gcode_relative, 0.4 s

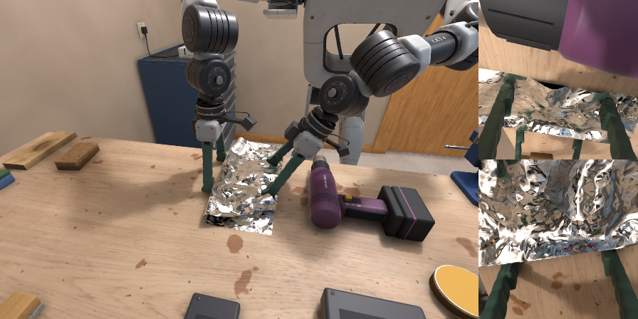R 592 -387 14, 0 0 -100, 100 3 0, 121. L 586 -241 18, 2 -51 -86, 100 3 0, 124. Camera 1065 -214 391, -81 -19 -56, -22 98 -1

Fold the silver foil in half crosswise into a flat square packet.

T1 G91 G1 X0.4 Y-18.2 Z0.6
